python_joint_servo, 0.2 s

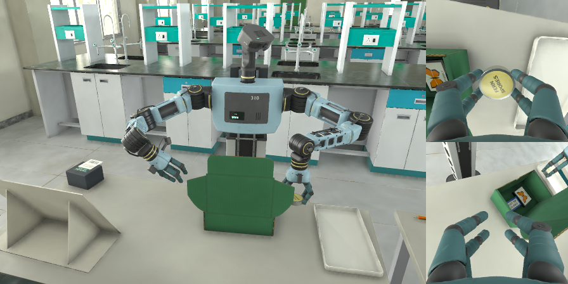R joints 67 51 -59 76 114 -103 -32, 478 -233 185, -32 57 -76, 57 76 33, 28, tips 19 -22 131, 19 22 131, -19 22 131, -19 -22 131. L joints 72 55 -80 113 79 -89 -33, 434 206 93, 0 -1 -100, -1 100 -1, 45, tips 19 30 131, 19 -31 131, -19 -31 131, -19 31 131. Torso joints 667. Base. Camera 1485 40 771, -91 -13 -40, -14 99 -1
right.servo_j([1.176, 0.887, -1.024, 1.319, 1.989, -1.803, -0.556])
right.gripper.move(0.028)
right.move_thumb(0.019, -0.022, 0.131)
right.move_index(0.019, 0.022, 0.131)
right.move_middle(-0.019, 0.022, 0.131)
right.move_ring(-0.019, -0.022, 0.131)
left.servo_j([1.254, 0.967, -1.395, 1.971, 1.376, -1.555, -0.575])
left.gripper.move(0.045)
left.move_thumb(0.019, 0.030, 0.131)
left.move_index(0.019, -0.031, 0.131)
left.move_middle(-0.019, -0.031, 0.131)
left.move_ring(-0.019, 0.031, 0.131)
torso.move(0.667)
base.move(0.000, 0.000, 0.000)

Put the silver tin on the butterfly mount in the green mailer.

right.servo_j([1.174, 0.888, -1.024, 1.320, 1.989, -1.801, -0.557])
right.move_ring(-0.019, -0.023, 0.131)
left.servo_j([1.294, 0.742, -1.400, 1.881, 1.370, -1.605, -0.438])
left.gripper.move(0.030)
left.move_thumb(0.019, 0.018, 0.128)
left.move_index(0.019, -0.011, 0.126)
left.move_middle(-0.019, -0.011, 0.125)
left.move_ring(-0.019, 0.011, 0.126)
